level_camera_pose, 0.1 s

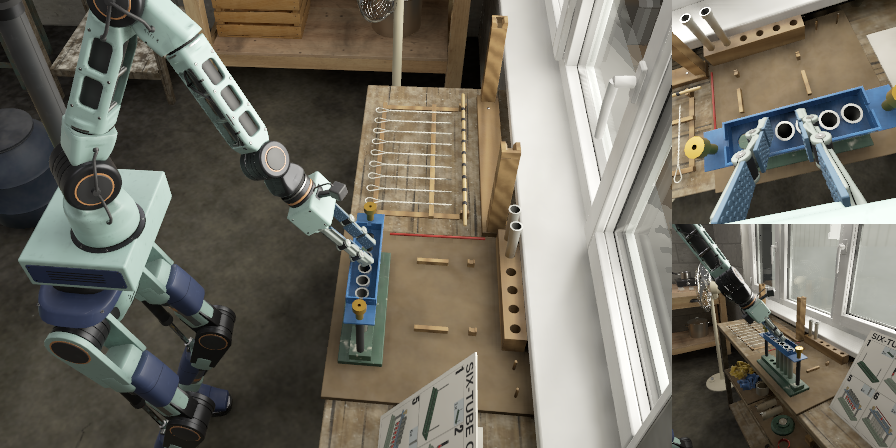R 12 1025 856, 61 79 -7, -12 0 -99, 34. Base. Camera 2017, -3 74 67, 100 4 0
R503756464561579493488500401034 B500500500

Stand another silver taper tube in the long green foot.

R503755464
